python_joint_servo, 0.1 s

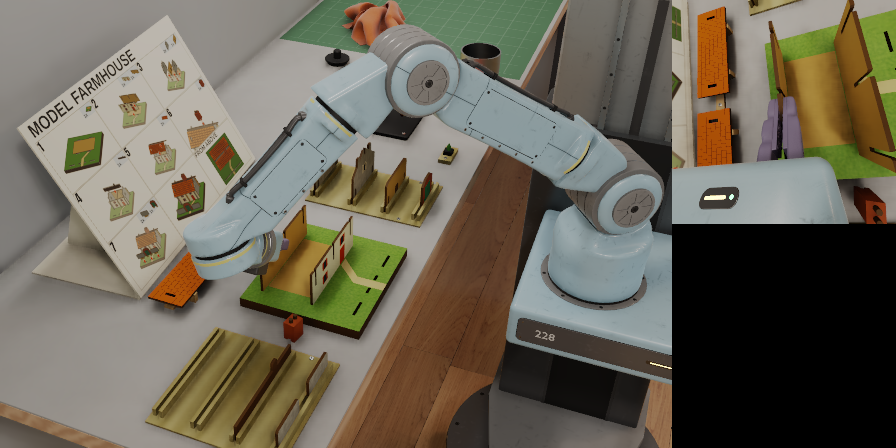R joints 53 50 9 83 -80 116 -68, 302 -444 64, -82 1 -57, 1 100 0, 3. Torso joints 415. Base. Camera 1222 25 838, -75 -31 -58, -38 93 0
arm.servo_j([0.928, 0.866, 0.150, 1.443, -1.402, 2.030, -1.192])
arm.gripper.move(0.003)
torso.move(0.415)
base.move(0.000, 0.000, 0.000)

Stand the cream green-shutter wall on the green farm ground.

arm.servo_j([0.933, 0.865, 0.155, 1.445, -1.396, 2.022, -1.189])
arm.gripper.move(0.014)
